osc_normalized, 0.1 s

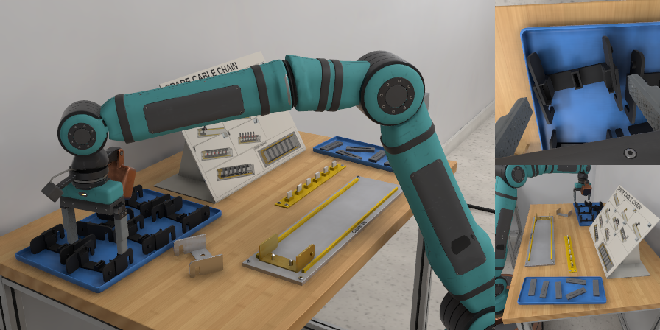R 498 671 913, 0 0 -100, 91 42 0, 101. Camera -521 1189 1504, 70 -61 -37, -67 -75 -2

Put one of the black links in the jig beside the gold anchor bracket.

[-0.006, -0.002, -0.038, 0.000, 0.000, 0.000, -0.84]
